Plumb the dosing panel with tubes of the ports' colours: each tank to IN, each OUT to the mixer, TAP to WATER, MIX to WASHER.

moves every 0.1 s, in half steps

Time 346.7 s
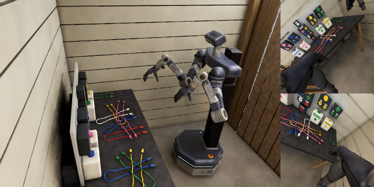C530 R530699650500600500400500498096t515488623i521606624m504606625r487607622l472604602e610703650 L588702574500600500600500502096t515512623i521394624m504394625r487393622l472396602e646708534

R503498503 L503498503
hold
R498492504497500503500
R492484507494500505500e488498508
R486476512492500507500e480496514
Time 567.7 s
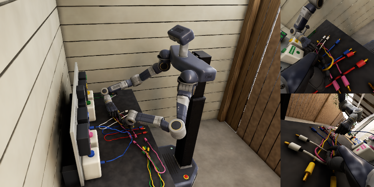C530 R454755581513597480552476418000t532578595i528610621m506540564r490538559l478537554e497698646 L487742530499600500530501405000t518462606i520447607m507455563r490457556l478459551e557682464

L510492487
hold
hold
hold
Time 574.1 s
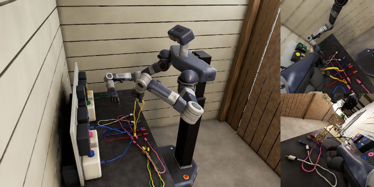C530 R456723583509597475535474410000t532578595i529610622m506540564r490538559l478537554e502696661 L502672518499600500531500405000t518461606i520447608m507455563r490457556l478459551e568645455

R511424572497514497500e519490547 L503464521500506500500
R508432580499514498500e521486546 L502476514
R503438587499512498500e521484543 L501488507500502500500
R500446592499510498500e519482541 L503496503
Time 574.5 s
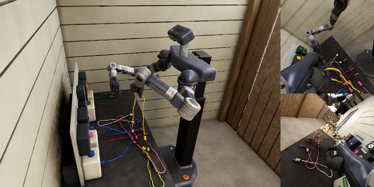C530 R458705602507596473523472407000t532578595i529610622m506540564r490538559l478537554e507694672 L502665522500600500527500404000t518461606i520447608m507455563r490457556l478459551e565642456

R498452593497510500500e518482540
R497456595499510498500e518480537
R495460599500510500500e516476534
R494464600500510500500e518464543
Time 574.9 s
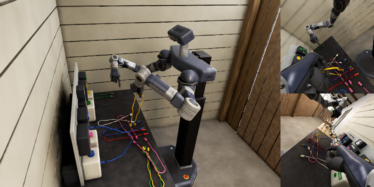C530 R457696620505596471516471406000t532578595i529610622m506540564r490538559l478537554e511689680 L502665522500600500527500404000t518461606i520447608m507455563r490457556l478459551e565642456

R492468602500510500500e520452548
R491470600499510498500e522442550
R491472600499510498500e521438546
R492474602500510500500e518442537
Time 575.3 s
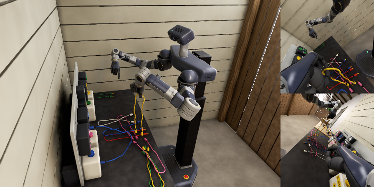C530 R454689645503595470508470405000t532578595i529610622m506540564r490538559l478537554e517678691 L502665522500600500527500404000t518461606i520447608m507455563r490457556l478459551e565642456

R492476599500510500500e514452525
R493480593500510500500e510450521
R496482582498510501500e507454518
R499486569500508500500
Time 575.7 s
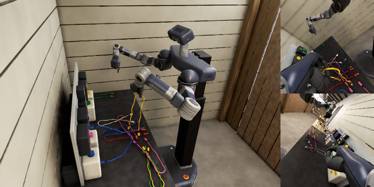C530 R453685664501595469501469405000t532578595i529610622m506540564r490538559l478537554e520667696 L502665522500600500527500404000t518461606i520447608m507455563r490457556l478459551e565642456

R501492547
R501494526
R503496510
hold
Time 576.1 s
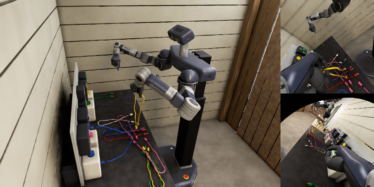C530 R452683673500595469499469405000t532578595i529610622m506540564r490538559l478537554e519664697 L502665523500600500527500404000t518461606i520447608m507455563r490457556l478459551e565642456

hold
R502498499
hold
hold
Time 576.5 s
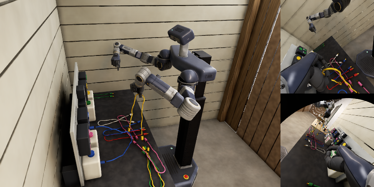C530 R452683673500595469499469405000t532578595i529610622m506540564r490538559l478537554e519664697 L502665522500600500527500404000t518461606i520447608m507455563r490457556l478459551e565642456

hold
R503498497 L503498497
hold
R503498497 L503500497
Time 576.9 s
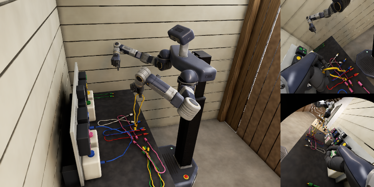C530 R452683673500595469499469405000t532578595i529610622m506540564r490538559l478537554e519664697 L502665522500600500527500404000t518461606i520447608m507455563r490457556l478459551e565642456

hold
hold
hold
hold
